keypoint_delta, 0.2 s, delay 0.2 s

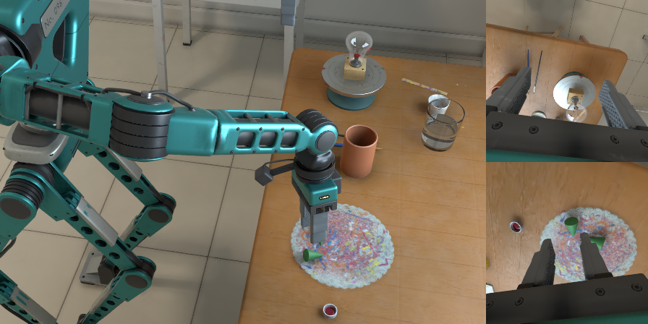R 130 951 726, 6 98 -20, -28 20 94, 36. L 101 769 1166, 0 100 0, 17 0 99, 94. Camera 1039, 0 73 68, 100 0 0

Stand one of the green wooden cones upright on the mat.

R499509499501498499500499498 L500500500
